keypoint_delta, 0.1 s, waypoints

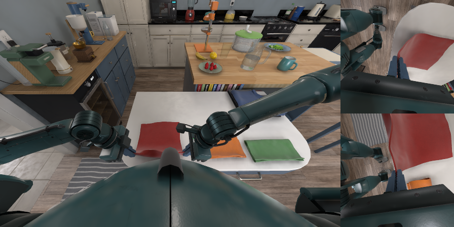R 63 446 182, -35 94 3, 1 -3 100, 3. L -152 443 179, 31 95 2, 2 -3 100, 4. Base. Head 0 49. Camera 1401, 0 75 66, 100 0 0

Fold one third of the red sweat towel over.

R496523511502499479500502488 L496523511500502481499499490 B500500500 E502497
